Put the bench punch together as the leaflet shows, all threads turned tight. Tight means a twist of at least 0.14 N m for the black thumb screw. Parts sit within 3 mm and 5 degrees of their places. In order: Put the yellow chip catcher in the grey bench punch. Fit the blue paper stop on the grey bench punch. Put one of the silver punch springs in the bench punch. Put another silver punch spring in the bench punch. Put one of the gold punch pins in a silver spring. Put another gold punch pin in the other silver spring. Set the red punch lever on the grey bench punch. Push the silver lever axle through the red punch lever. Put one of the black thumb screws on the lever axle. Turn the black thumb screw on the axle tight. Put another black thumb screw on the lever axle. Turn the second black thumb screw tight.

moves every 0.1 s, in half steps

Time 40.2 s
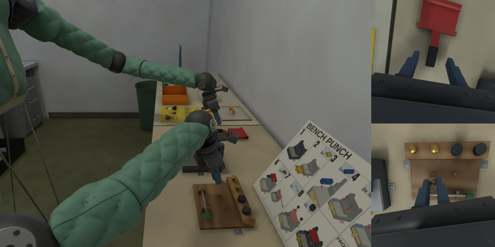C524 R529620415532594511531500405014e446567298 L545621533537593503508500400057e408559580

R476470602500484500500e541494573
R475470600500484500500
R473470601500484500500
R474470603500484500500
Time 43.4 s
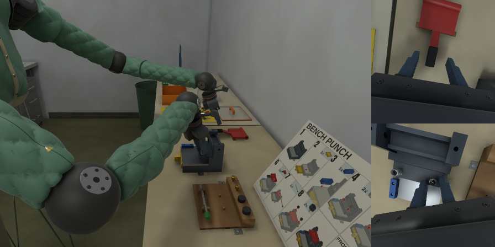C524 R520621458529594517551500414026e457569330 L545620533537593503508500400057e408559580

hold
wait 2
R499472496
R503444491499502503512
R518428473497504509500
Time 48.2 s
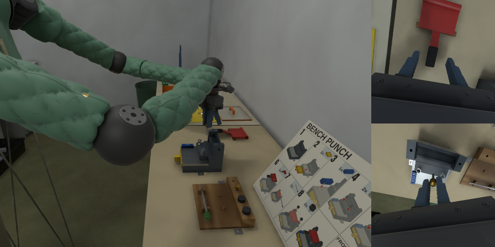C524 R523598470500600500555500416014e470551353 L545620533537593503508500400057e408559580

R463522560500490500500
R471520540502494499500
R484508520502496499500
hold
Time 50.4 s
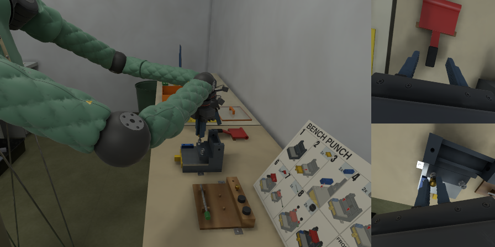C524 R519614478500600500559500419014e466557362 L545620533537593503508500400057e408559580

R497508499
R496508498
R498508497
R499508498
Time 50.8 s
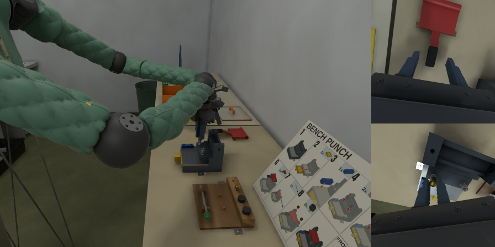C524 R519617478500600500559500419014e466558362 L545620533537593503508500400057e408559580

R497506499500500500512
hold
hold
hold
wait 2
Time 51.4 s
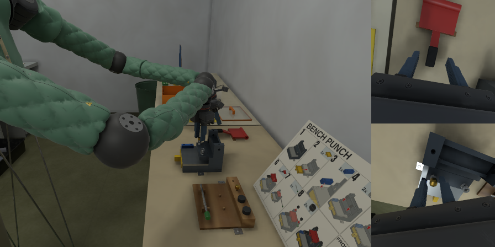C524 R519617478500600500559500419026e466559362 L545620533537593503508500400057e408559580

R502468489500502500504
R508442476500504500513
R521434448500508500500e510482472
R532452421500512500500
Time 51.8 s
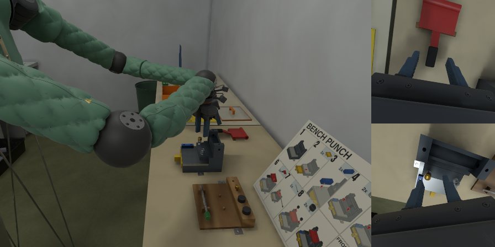C524 R521609473500600500556500417039e467556358 L545620533537593503508500400057e408559580

R542470400500516500500
R544486397500516500500
R545498394500516500500
R544502399500514500500
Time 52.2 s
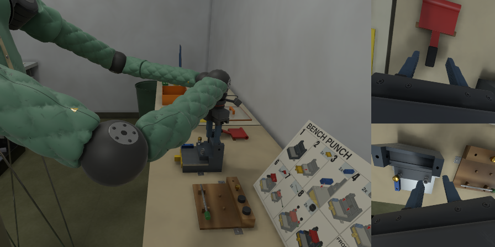C524 R530606452500600500547500412039e467554342 L545620533537593503508500400057e408559580

R544508397500516500500
R543514398500516500500
R543520395500516500500e487508456
R542520400500514500500e487510463
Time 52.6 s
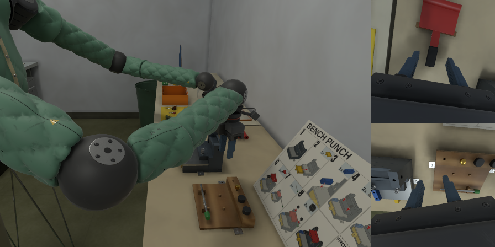C524 R540609431500600500536500407039e465555327 L545620533537593503508500400057e408559580

R539524407500512500500
R535530419499512498500
R521536448499508498500
R506538477
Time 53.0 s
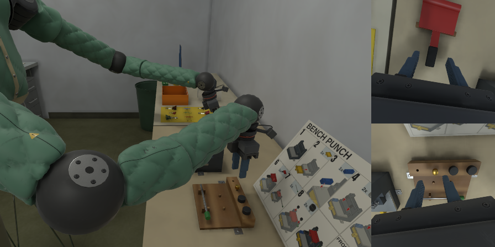C524 R547616414500600500528500404039e462556319 L545620533537593503508500400057e408559580

R499524496
R499506498
hold
hold
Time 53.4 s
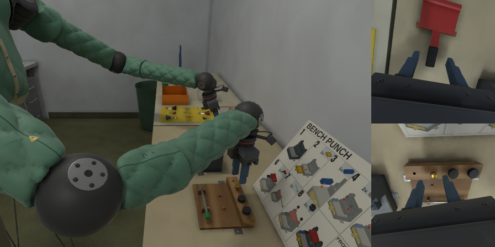C524 R547619414500600500528500404039e461558320 L545620533537593503508500400057e408559580

hold
R499518498500500500491
R499538498
R497544499
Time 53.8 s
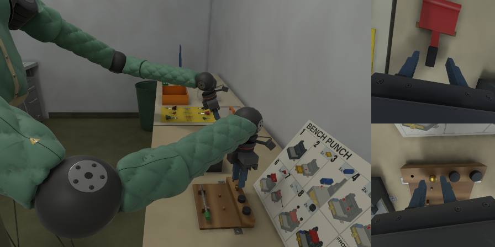C524 R547625414500600500528500404030e461559321 L545620533537593503508500400057e408559580

R497530499
R496518498
hold
R499496498
R499496498502500499469
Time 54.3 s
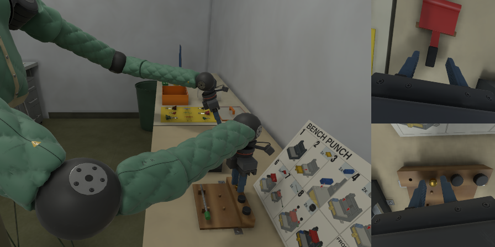C524 R547628414500600500528500404030e460561321 L545620533537593503508500400057e408559580

hold
hold
hold
R497496499
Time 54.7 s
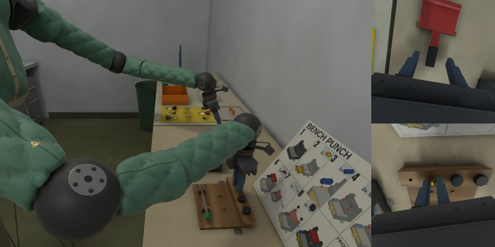C524 R547628414500600500528500404014e460561321 L545620533537593503508500400057e408559580

hold
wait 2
R499484498
R499472498
R499466498
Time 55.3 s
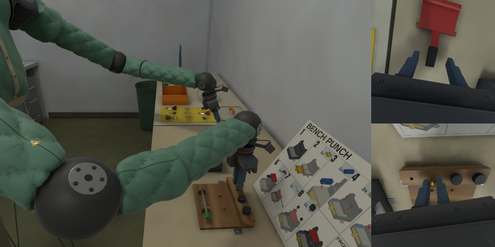C524 R547626414500600500528500404014e461560321 L545620533537593503508500400057e408559580

R496464498
R496454498
R493442504
R481438529500496500500
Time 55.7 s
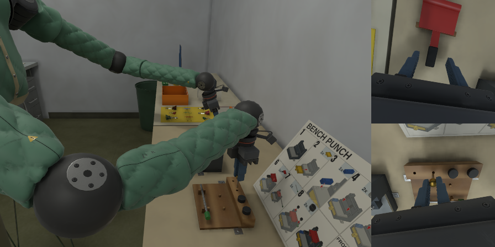C524 R547617414500600500528500404014e462557319 L545620533537593503508500400057e408559580

R463440556500490500500
R450450573498488501500
R446452581500486500500e513498556
R447452583500486500500
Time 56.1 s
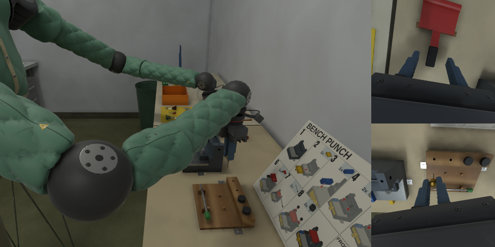C524 R538606429501600500536500407014e465554325 L545620533537593503508500400057e408559580

R449454579500486500500
R447454580500486500500
R446460581501486502500
R449488572501488502500
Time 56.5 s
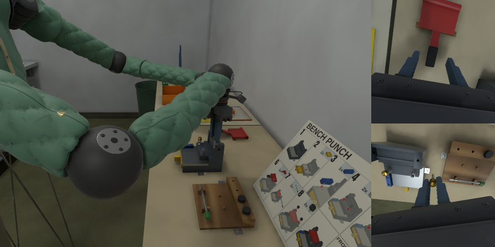C524 R528598446500600500545500411014e467552334 L545620533537593503508500400057e408558580

R455512566500490500500
R467524548500492500500
R475518535502494499500
R487510516502496499500
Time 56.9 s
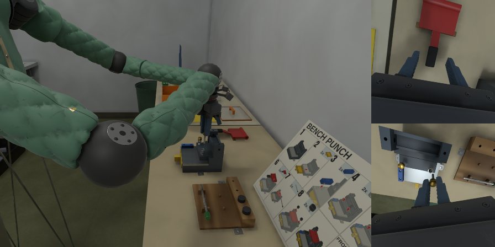C524 R521601457500600500551500414014e467554342 L545620533537593503508500400057e408558580

hold
hold
hold
R496518498
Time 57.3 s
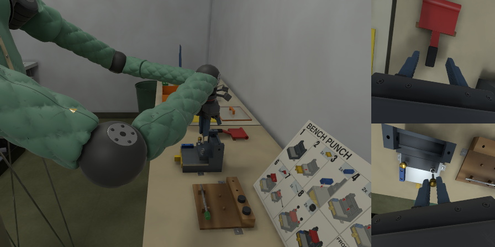C524 R521602458501600500551500414014e467555343 L545620533537593503508500400057e408558580

R496538498
R496546498
R499534498
R499520498
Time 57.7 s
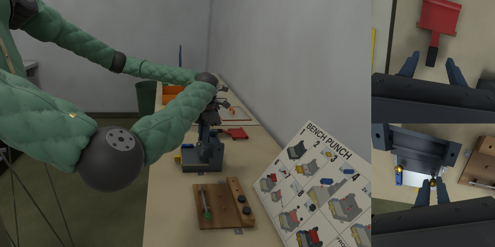C524 R520611458500600500551500414014e466558343 L545620533537593503508500400057e408558580

hold
hold
hold
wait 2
R498502497
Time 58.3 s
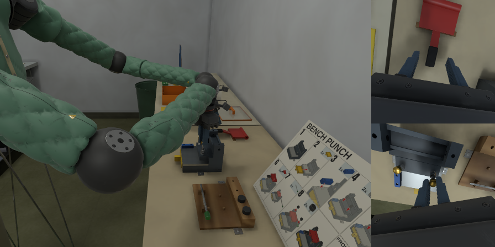C524 R521612458501600500551500414014e465558343 L545620533537593503508500400057e408558580

R498506497
R496508498
R497508499
R497508499
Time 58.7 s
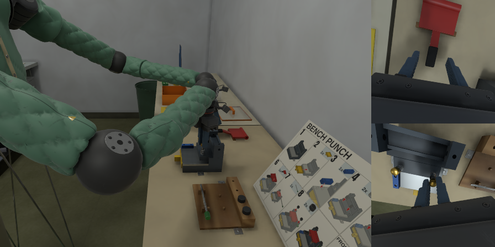C524 R520614458500600500551500414014e465559343 L545620533537593503508500400057e408558580

R499508498
R499506498e495512518
R499508498e495512518
R496508498
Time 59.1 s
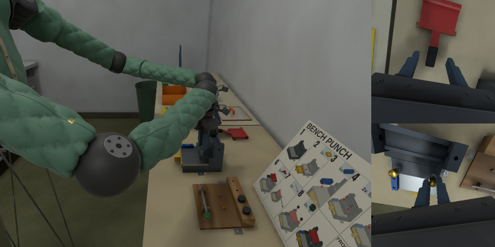C524 R521616458500600500551500414014e464561344 L545620533537593503508500400057e408559580

R496508498500500500512
hold
R499500498
hold
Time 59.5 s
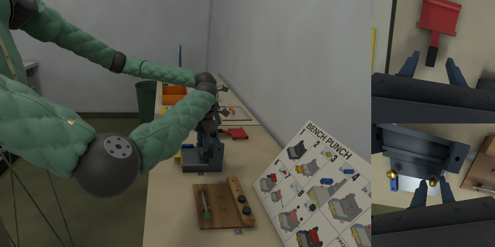C524 R521618458500600500551500414026e464561344 L545620533537593503508500400057e408559580

hold
hold
R498472489502496499513 L504522499500500500492
R497452478503492498517 L509548499500500500489
R501460451507480496500 L509558499
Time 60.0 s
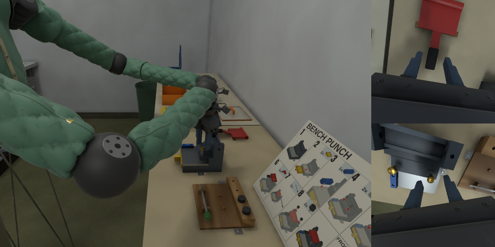C524 R521613456501600501554500416043e464560341 L547626533537593503508500400046e409561578

R500486431509470496500 L508548497
R500500413511466495500 L503542498
R499506415513466494500 L501532497
R500508416511464495500 L500516500
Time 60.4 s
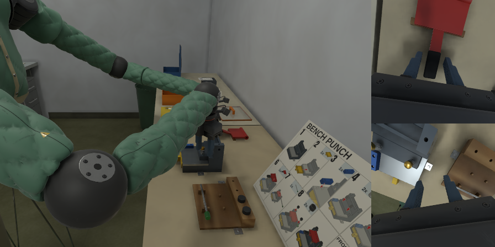C524 R521612440504599509572504430043e461559322 L548635533537593503508500400046e410565575

R500510416511464495500 L498504501499500498460
R499510419511464495500 L498498501500500500460
R499512415511464495500 L497496499500500500460
R498510417513464494500 L499494498502500499460
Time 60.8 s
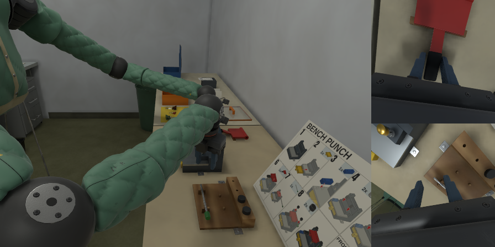C524 R521615423504598518587505452043e455558303 L548636533537593503508500400026e410565575

R499510419513464494500 L499496498502500499475
R498508417511466495500
R499508419511466495500
R498510417513464494500
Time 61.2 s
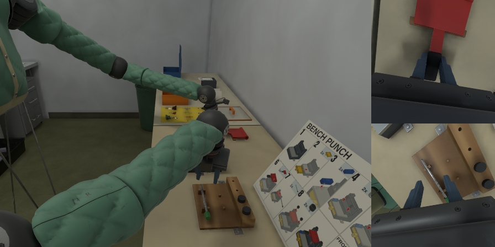C524 R521617406503596527597504476043e447557287 L548636533537593503508500400026e410565575

R497510418511464495500
R498510420511466495500
R499506429511470495500
R499504443508476497500
